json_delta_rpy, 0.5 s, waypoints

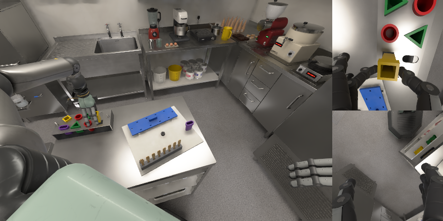R 378 -303 367, 0 0 -100, 0 100 0, 126, tips 0 -75 145, 23 74 147, 0 74 147, -23 74 147. L 417 652 148, -4 -2 -100, 78 62 -4, 35, tips 0 28 145, 23 -81 144, 0 -25 146, -23 -78 145. Base. Head 25 47. Camera 126 36 751, 61 29 -74, 43 -90 0

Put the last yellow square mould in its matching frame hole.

{"right": {"position": {"x": -0.1, "y": 0.0, "z": 0.0}, "rotation": {"roll": 0.1, "pitch": 0.0, "yaw": 0.0}}, "left": {"position": {"x": 0.1, "y": -3.9, "z": -10.2}, "rotation": {"roll": -0.3, "pitch": 0.5, "yaw": 0.0}, "grip": 0.16, "thumb": {"thumb_x": 0.0, "thumb_y": -10.9, "thumb_z": -2.9}, "index": {"index_x": 0.0, "index_y": -0.4, "index_z": -0.2}, "middle": {"middle_x": 0.0, "middle_y": 16.6, "middle_z": -5.0}, "ring": {"ring_x": 0.0, "ring_y": -0.1, "ring_z": -0.1}}, "head": {"pan": -0.1, "tilt": 0.0}}
